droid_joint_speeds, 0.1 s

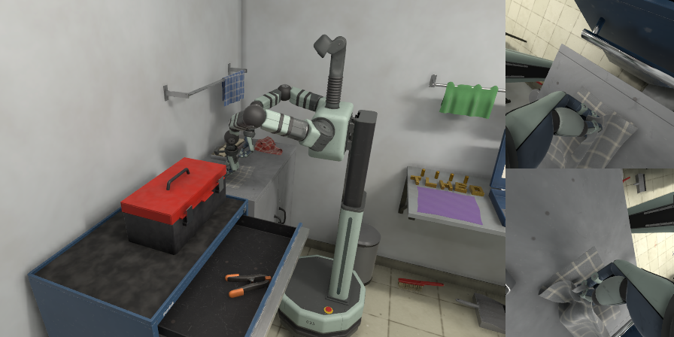R joints 102 18 73 92 60 -12 154, 517 -15 975, 63 35 -69, -74 0 -67, 0, tips 12 37 105, 22 39 105, 3 40 106, -10 39 102. L joints 119 37 48 105 52 -15 150, 512 205 976, 67 -17 -72, 74 0 68, 0, tips 12 -33 106, 19 -42 105, 5 -40 106, -10 -38 103. Torso joints 797. Base. Camera -138 1579 1734, 31 -84 -44, -94 -35 2

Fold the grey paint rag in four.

[-0.06, 0.11, 0.02, 0.28, -0.04, 0.12, 0.15, 1.00, 0.000, 0.000, 0.000, 0.000, 0.000, 0.000, 0.000, 0.000, 0.000, 0.000, 0.000, 0.000, -0.05, 0.00, -0.02, 0.13, 0.01, 0.05, 0.09, 1.00, 0.000, 0.000, 0.000, 0.000, 0.000, 0.000, 0.000, 0.000, 0.000, 0.000, 0.000, 0.000, 0.000, 0.000, 0.000, 0.00]
